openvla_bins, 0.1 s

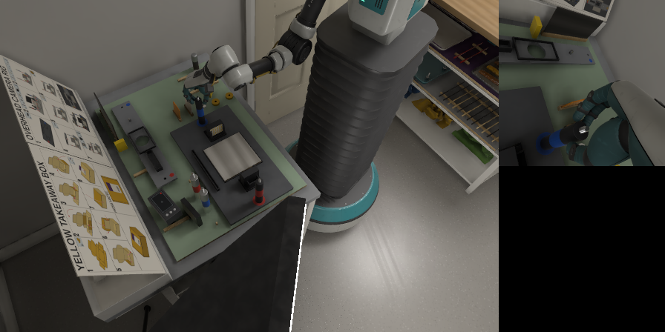R -179 -230 1319, 2 53 85, -97 -21 15, 27, tips 15 25 124, 24 68 125, 6 67 125, -10 42 56, -22 42 51. Base. Camera 1948, -1 -53 -85

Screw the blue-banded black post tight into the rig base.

128 128 128 127 106 91 72 128 128 128 128 128 128 128 128 128 128 128 128 128 127 131 128 128 128
